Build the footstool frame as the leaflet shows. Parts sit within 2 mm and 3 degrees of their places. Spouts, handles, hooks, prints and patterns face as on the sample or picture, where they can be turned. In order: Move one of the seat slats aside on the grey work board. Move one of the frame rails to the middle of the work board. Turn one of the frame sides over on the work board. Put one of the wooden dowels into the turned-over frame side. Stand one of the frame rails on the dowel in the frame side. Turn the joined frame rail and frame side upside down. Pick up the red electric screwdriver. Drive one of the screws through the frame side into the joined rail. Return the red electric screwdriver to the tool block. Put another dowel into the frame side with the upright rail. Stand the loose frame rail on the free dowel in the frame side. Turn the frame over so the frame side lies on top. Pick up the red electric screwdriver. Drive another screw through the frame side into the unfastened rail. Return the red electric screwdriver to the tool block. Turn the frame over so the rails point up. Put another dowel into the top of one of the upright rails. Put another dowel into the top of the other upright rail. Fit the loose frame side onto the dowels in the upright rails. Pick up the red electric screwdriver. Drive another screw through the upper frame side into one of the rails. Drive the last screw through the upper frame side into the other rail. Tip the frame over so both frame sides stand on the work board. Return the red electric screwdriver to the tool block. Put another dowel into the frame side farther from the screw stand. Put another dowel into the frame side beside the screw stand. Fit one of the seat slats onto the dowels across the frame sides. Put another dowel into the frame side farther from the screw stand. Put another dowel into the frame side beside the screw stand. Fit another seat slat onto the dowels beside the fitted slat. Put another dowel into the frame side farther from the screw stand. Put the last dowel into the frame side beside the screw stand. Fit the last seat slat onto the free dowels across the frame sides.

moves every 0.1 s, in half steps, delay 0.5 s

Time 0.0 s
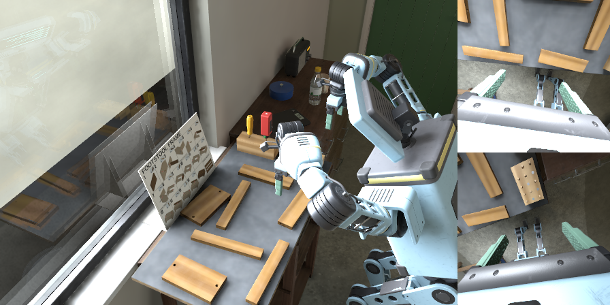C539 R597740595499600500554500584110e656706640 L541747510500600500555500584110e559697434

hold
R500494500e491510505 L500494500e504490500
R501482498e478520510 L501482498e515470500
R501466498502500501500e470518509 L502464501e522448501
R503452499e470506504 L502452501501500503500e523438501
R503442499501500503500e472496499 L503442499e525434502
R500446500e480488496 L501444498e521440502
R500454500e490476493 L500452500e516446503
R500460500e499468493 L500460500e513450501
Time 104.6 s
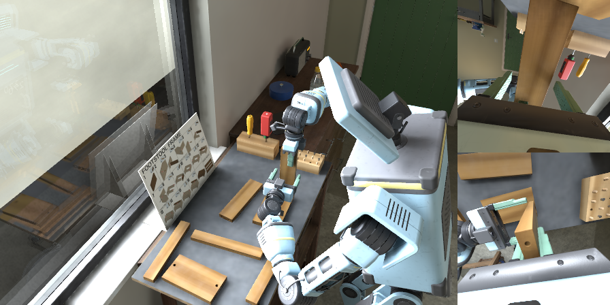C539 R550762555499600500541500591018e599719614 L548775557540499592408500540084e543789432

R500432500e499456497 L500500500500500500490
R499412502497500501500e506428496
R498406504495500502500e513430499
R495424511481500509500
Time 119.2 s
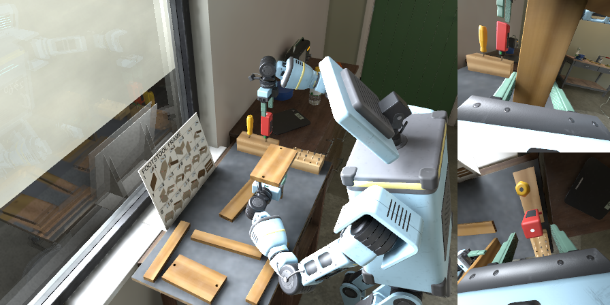C539 R532751633501600499545500589068e604716617 L538780563544498590590499456064e544788443

R498514495501496503500
R500536496
R501556498
R500570500
R500570500
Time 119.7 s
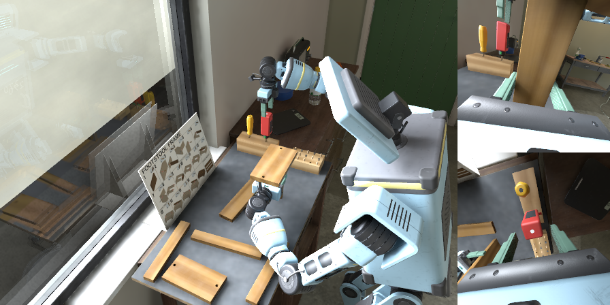C539 R532751633500600500545500590068e604717617 L538780563544498590590499456064e544788443

R500560500e507520503
R500544500
R500520500
hold
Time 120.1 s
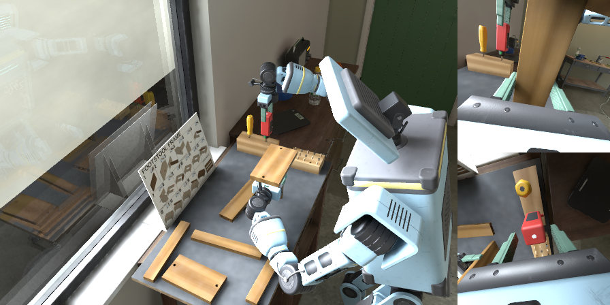C539 R531759632499600501543500590068e606721618 L538780563544498590590500456064e544788443

hold
R500500500500500500460
R500500500500500500460
R500500500500500500460
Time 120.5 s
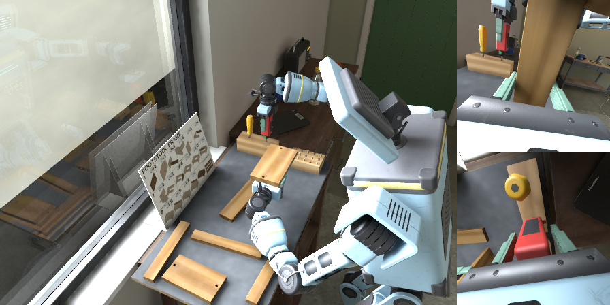C539 R531771632499600501543500590068e607726618 L538780563544498590590499456064e544789443

R500500500500500500460
R501500498500500500490
R501500498500500500490
R500500500500500500490
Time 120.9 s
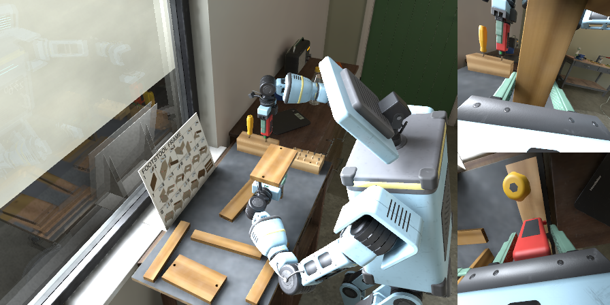C539 R531772632499600501543500590058e607726619 L538780563544498590590500456064e544789443

hold
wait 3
R501488498
R501474498
R500450500
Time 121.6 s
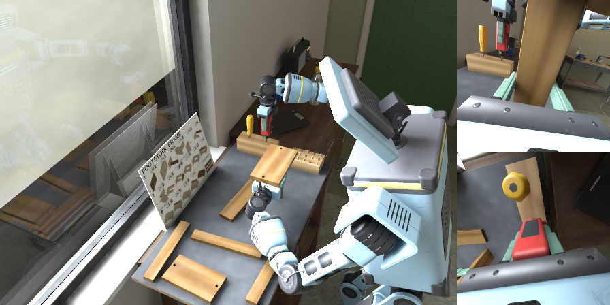C539 R531772632499600501543499590042e607726618 L538780563544498590590500456064e544789443

R500432500
R500420500
R503422497
R522440490
R545458478e541484520
R571476468e572484531
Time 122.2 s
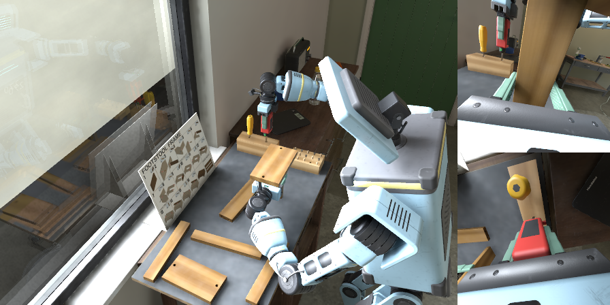C539 R531767632499600501543500590042e607724619 L538780563544498590590500456064e544789443

R589488456e590492533
R599498449e592504529
R597502448e589508521
R597508448496500498500e587508516
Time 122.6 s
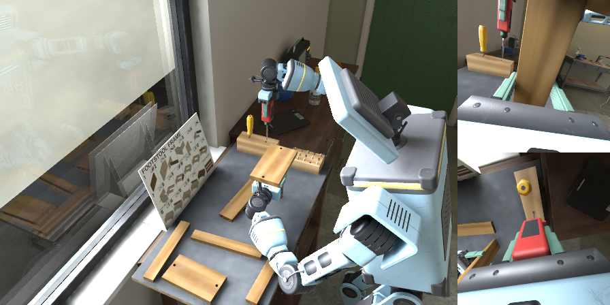C539 R533751631499600501543500590042e607718619 L538780563544498590590500456064e544789443

R596512450
R585522456
R565528465
R537530479
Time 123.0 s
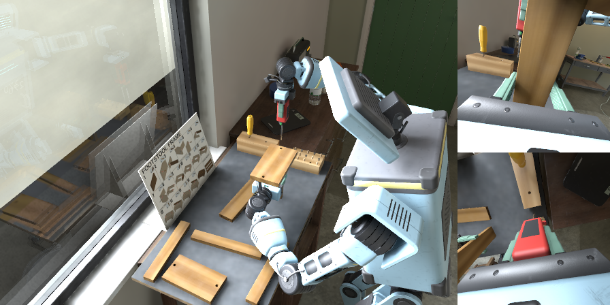C539 R550748622499600502543499590042e625716625 L538780563544498590590500456064e544788443

R515526491
R503514497
hold
hold
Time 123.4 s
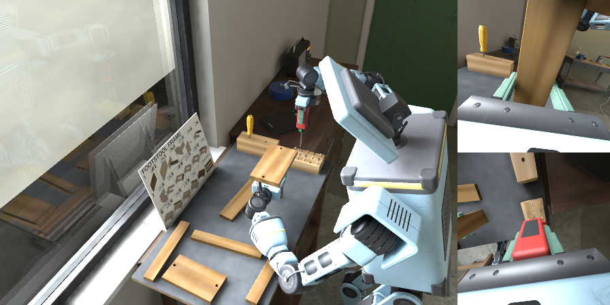C539 R570751612499600501543500590042e643718628 L538780563544498590590500456064e544788443

hold
hold
hold
hold
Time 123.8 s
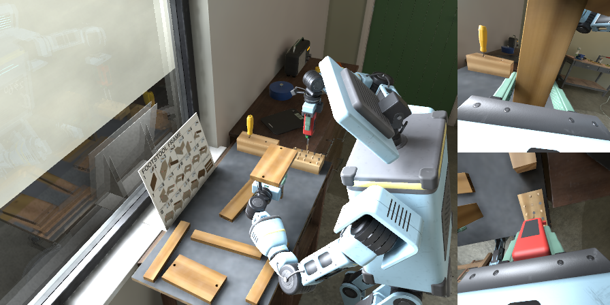C539 R575756609499600500543500590042e648720628 L538780563544498590590499456064e544788443

R499508502
R499518502
R499520502
R500514500
R500510500
R501508498
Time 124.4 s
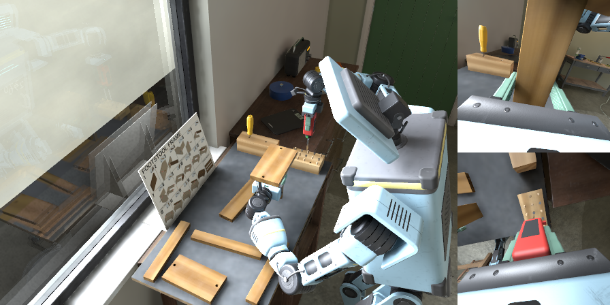C539 R575756609499600500543500590042e648720628 L538780563544498590590500456064e544788443

R500502500
R500500500
hold
hold
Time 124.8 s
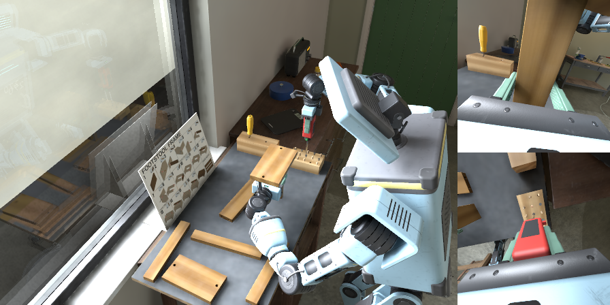C539 R575760610499600500543500590042e649721628 L538780563544498590590500456064e544788443

R500490500
R500476500
R500452500
R501432498
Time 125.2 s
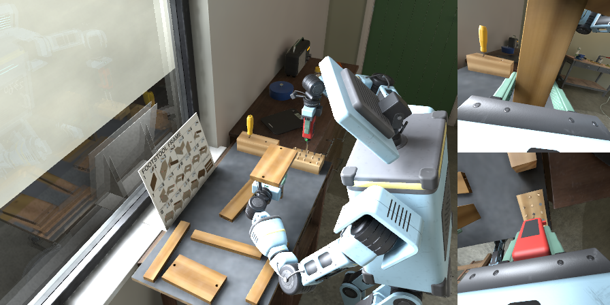C539 R575761610499600500543500590042e649721628 L538780563544498590590500456064e544788443

R496414494e474470500
R490404487e466458498
R479406473e460444496
R468408458e452428490
R463416445e448422484
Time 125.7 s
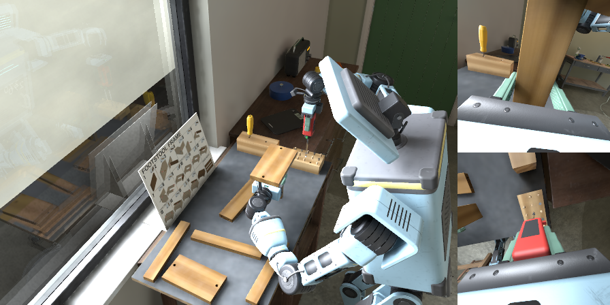C539 R575755610499600500543500590042e648720628 L538780563544499590590500456064e544788443

R459422439e449420478
R456428435e450416469 Le498500499
R454430434e454410460
R453436432e452418455
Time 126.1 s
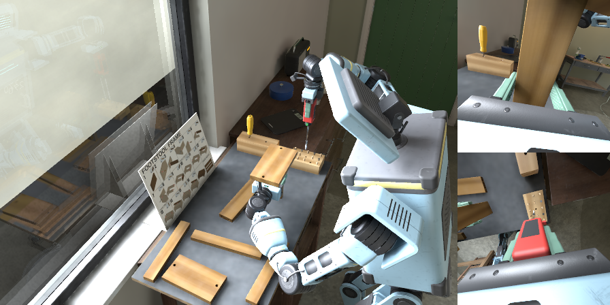C539 R573736607499600500543501590042e641711627 L538780563544498590590500456064e544788443

R452434429e443432451
R451438428e436450451
R451440428e436456446
R451442428e439456441
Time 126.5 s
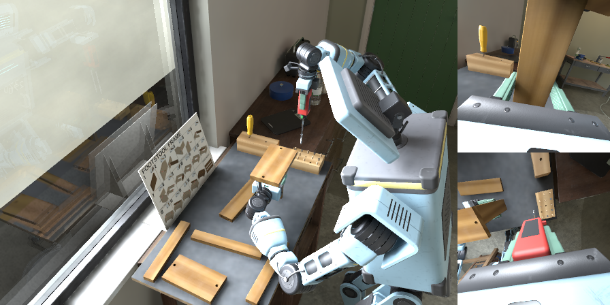C539 R564719594499600500543500590042e630693622 L538780563544498590590500456064e545788443

R451446428e444462438
R455456432501500503500e448468440
R461474444e458480451
R475490463e474490469
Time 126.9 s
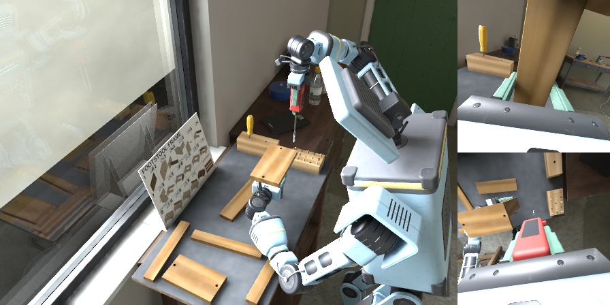C539 R554705579500600500543500590042e618679612 L538780563544498590590500456064e545788444

R488506482e488498488
R498510495
hold
R500500500
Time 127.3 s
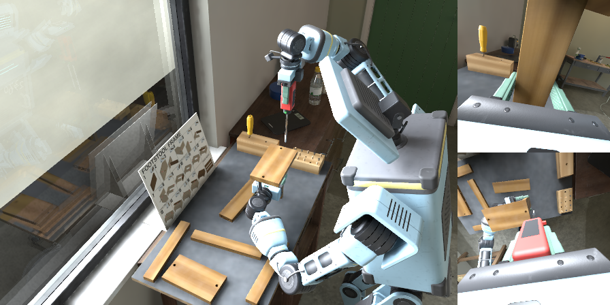C539 R543694563499600500543500590042e605670599 L538780563544498590590500456064e544788444

hold
hold
hold
hold
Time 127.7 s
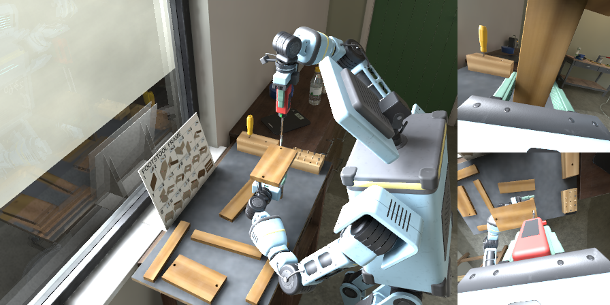C539 R540694558499600500543500590042e601669595 L538780563544499590590500456064e544788443

hold
R503502499
R505508498
R503514497
R501516498
R500520500
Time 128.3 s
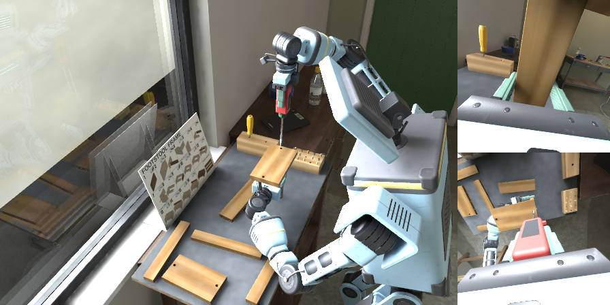C539 R539694558499600500543500590042e601669595 L538780563544498590590500456064e544788443

R500524500498500499500
R502524501
R502522501
R501522498
